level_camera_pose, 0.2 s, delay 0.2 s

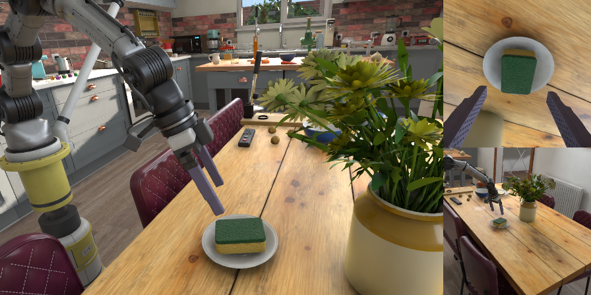R -23 261 409, 37 93 0, -1 0 100, 80. Camera 389, -2 39 92, 100 6 0
R494565352537593500499500600080

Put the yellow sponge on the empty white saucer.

done
